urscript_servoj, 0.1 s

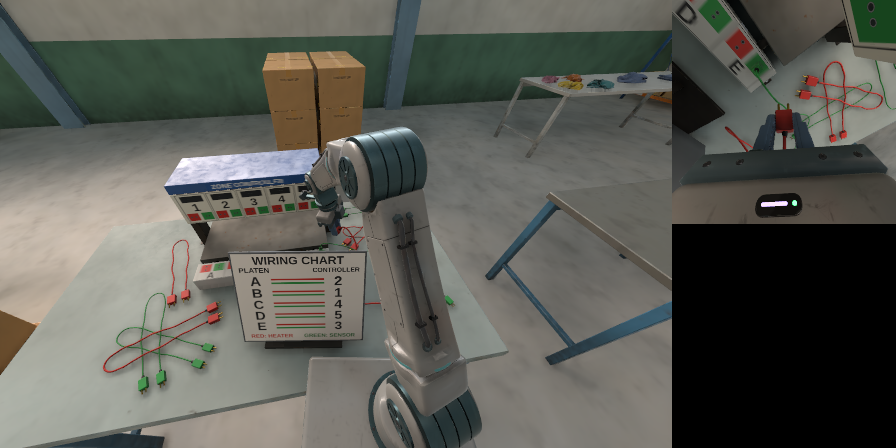R joints -24 32 -2 98 -15 51 -38, 561 158 190, 8 -20 -98, 93 -33 14, 24. Torso joints 601. Base. Camera 5 151 765, 71 1 -70, 1 -100 0
servoj([-0.4253, 0.5565, -0.0365, 1.7120, -0.2577, 0.8962, -0.6557])
rq_move(200)
set_torso([0.601])
set_base([0.000, 0.000, 0.0000])

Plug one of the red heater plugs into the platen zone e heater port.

servoj([-0.5686, 0.6469, -0.0309, 1.5796, -0.4001, 1.1027, -0.6908])
rq_move(255)
set_base([0.000, 0.000, 0.0001])
